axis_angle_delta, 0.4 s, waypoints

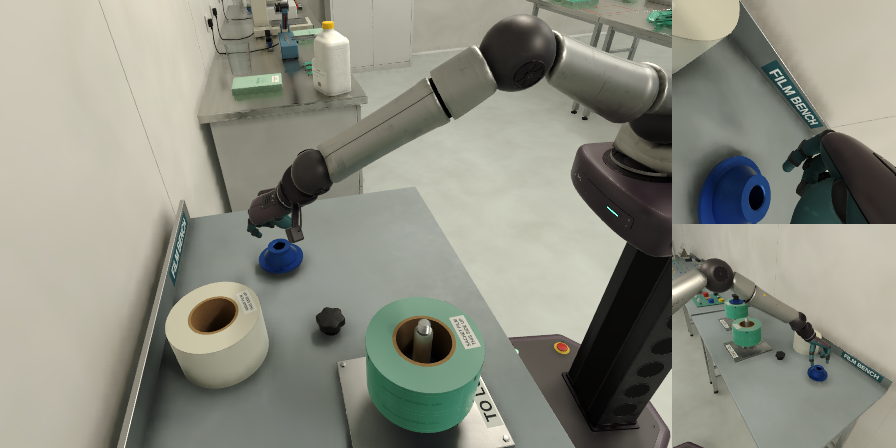R 776 -46 90, -6 -42 -91, 99 -15 0, 43, tips 15 7 125, 15 86 126, 6 44 74, -10 40 66, -21 39 60. Base. Camera 637 676 637, 1 -80 -59, -100 4 -6

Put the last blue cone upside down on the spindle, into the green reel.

position: 0.0 0.0 -3.3; rotation: 0.07 -0.86 0.51 0.1; gripper: 4.1; thumb: 0.0 0.3 0.0; index: 0.0 -0.3 0.0; middle: 0.0 0.0 0.0; ring: 0.0 0.1 0.0; little: 0.0 0.0 0.0
base: 0.0 0.0 0.0
